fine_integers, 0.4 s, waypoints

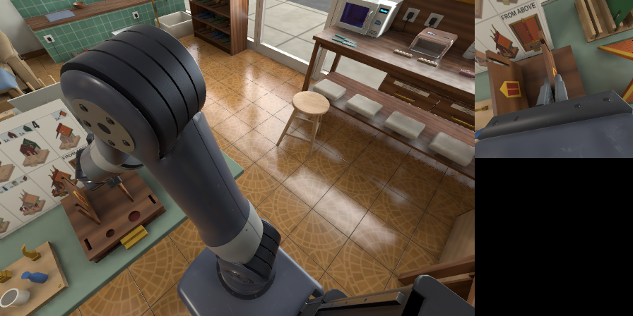R 521 131 138, 57 -1 -82, -2 -100 0, 8. Base. Camera -6 101 684, 43 -43 -79, -70 -71 0
52058,13135,13760,29870,-242,9424,766,0,0,0

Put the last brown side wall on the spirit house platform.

52030,13116,13616,29873,-262,9403,2066,-1,-17,1
